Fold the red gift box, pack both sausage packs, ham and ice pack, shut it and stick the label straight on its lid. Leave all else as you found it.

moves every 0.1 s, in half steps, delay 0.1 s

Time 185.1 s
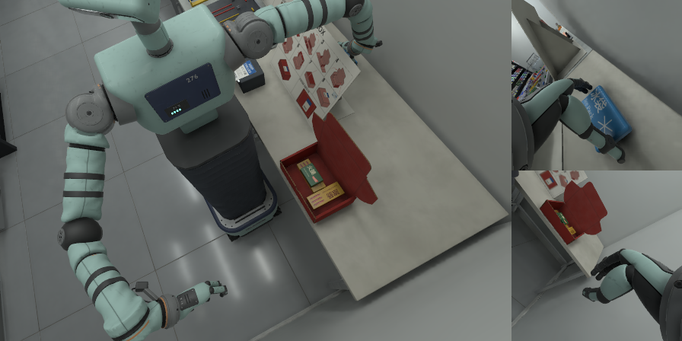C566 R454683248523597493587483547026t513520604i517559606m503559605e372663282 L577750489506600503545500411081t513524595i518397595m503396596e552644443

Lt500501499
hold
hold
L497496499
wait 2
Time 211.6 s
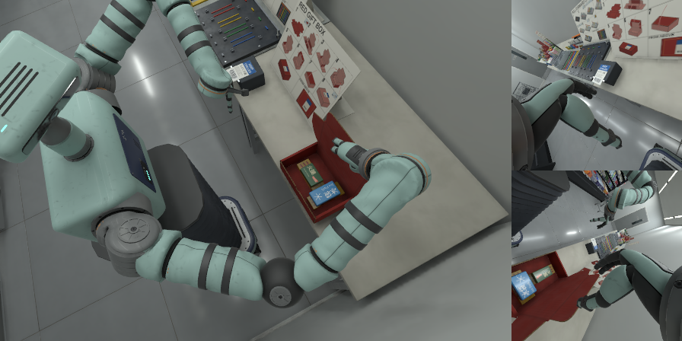C566 R539656321519595525436493576060t513503604i517576606m503575605e496645254 L459690396497599490505490401081t513510603i518411604m503410605e423606428

L489512412452494509500e509520501
L487506394446492509500e510522503
L486494380438486510500e511524500
L490478367428480512500e509524501
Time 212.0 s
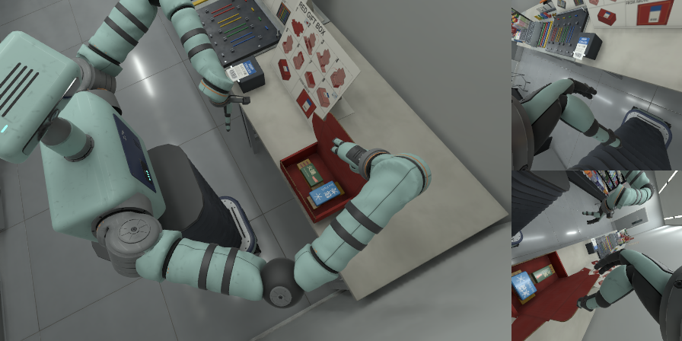C566 R539656321519595525436493576060t513503604i517576606m503575605e496645254 L457692376492590458511458410081t513510603i518411604m503410605e425610428

L495458357422474514500e510530503
L501434353418468515500e510538505
L514408357413460519500e508536505
L529386368410452522500e510540503
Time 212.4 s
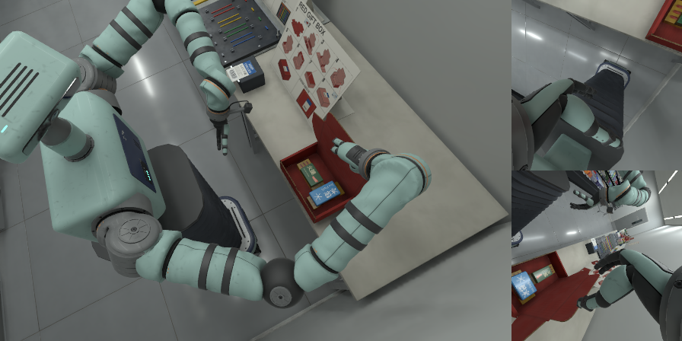C566 R539656321519595525436493576060t513503604i517576606m503575605e496645254 L456683344497553416531420448081t513510603i518411604m503410605e428616428

L547368389410444528500e508546505
Re501498504 L565354417411436535500e507546506
L583352448411432543500e508550504
L599364485416430550500e506554504
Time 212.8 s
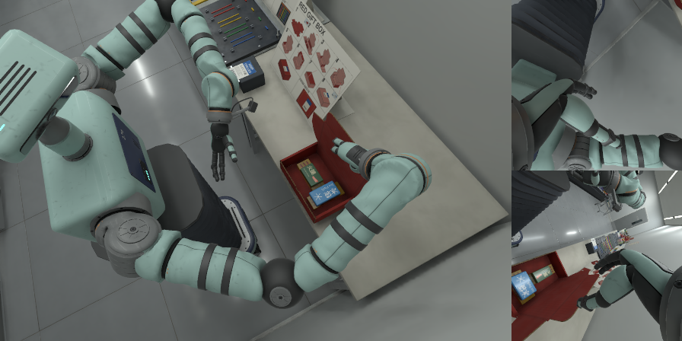C566 R539656321519595525436493576060t513503604i517576606m503575605e496645254 L468653318531495405555420522081t513510603i518411604m503410605e430623427

L609384518423428558500e505550502
L610412545428428567500
L602446565437430572500
L590478578443436578500e502552499
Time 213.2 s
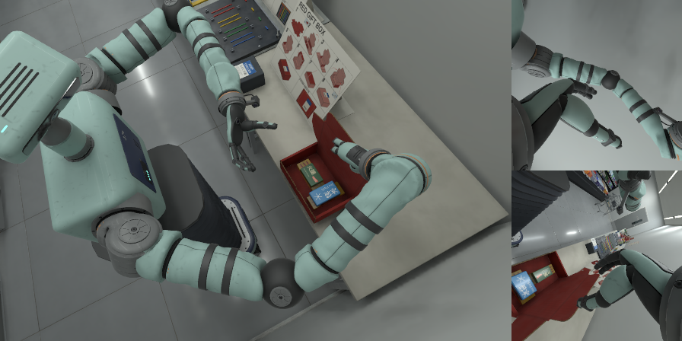C566 R539656321519595525436493576060t513503604i517576606m503575605e496645254 L493628321581477446549476584081t513510603i518411604m503410605e432632427

L574508580449444582500e500554500
L551536575458452583500e499550498
L528552564464460583500e501546496
L505560556471468583500e499542496
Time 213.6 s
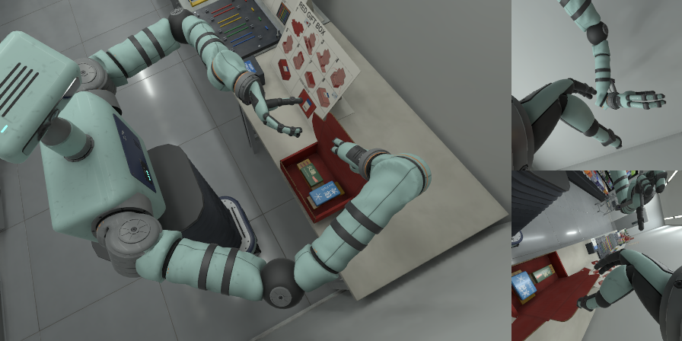C566 R539656321519595525436493576060t513503604i517576606m503575605e496645254 L510631339597522487507528596081t513510603i518411604m503410605e432641427

L485562542478478578500e497540497
L470556530481486571500e498532494
L460548523485492565500e497528497
L453540517487500558500e497526497
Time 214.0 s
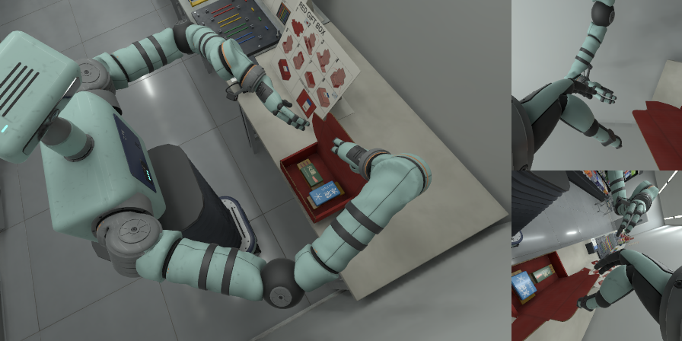C566 R539656321519595525436493576060t513503604i517576606m503575605e496645254 L508646348569572493470538587081t513510603i518411604m503410605e431650427

L452530513489504551500e497522497
L455522512492504543500e499518496
L460514508495506534500e499516496
L464508507494508525500e499514496
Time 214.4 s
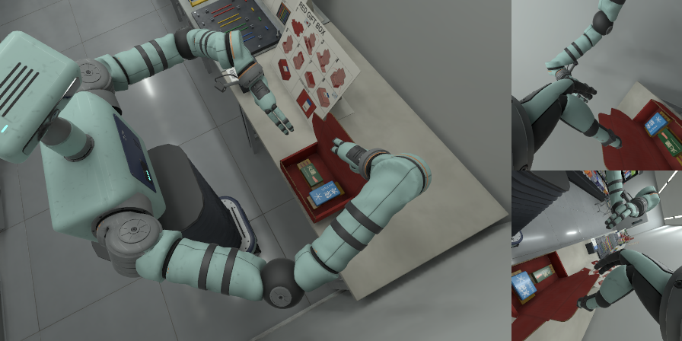C566 R539656321519595525436493576060t513503604i517576606m503575605e496645254 L498654351537592486457530585081t513510603i518411604m503410605e430655426

L472504504496506518500e497510499
L480504503498504513500e499506498
Le501502497
hold
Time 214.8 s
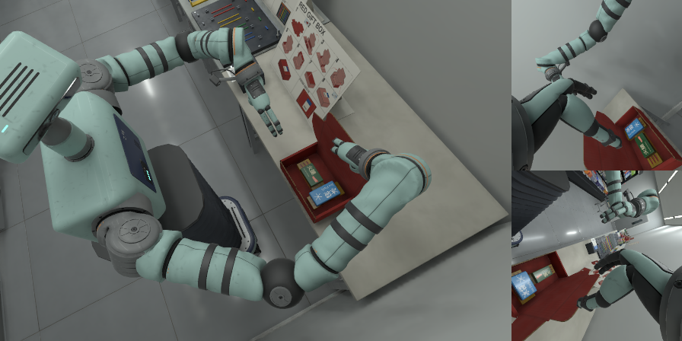C566 R539656321519595525436493576060t513503604i517576606m503575605e496645254 L491657352522596482457526586081t513510603i518411604m503410605e430657426

hold
L496496501500500500500
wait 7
R496498501 L496500501
R496506501e501510504 L496508501e498500507
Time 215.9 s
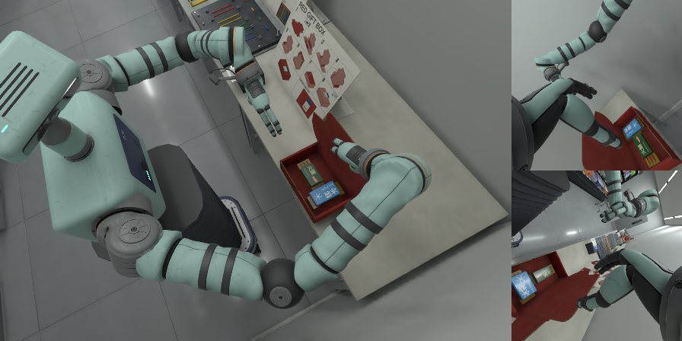C566 R539656321519595525436493576060t513503604i517576606m503575605e496645254 L491656352521596482457526587081t513510603i518411604m503410605e430657426

R496520501e503524503 L498520501e498502513
R498534501e505536502 L498532501e501512515
R498544501e506542500 L499542503e501522515
R499546503e506546498 L499546503498500501500e501530515
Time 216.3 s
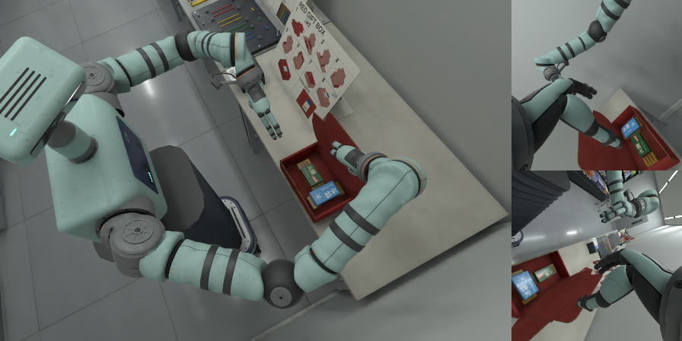C566 R539661321519595525436493576060t513503604i517576606m503575605e497650253 L491662352521596482457526587081t513510603i518411604m503410605e429658428

R498542501e506546500 L498542501e504532511
R496538501e506544500 L496538499500500500500e505532509
R496532499500500500500e506538500 L496532501e505528509
R496530499e507536502 L496530501e507528508
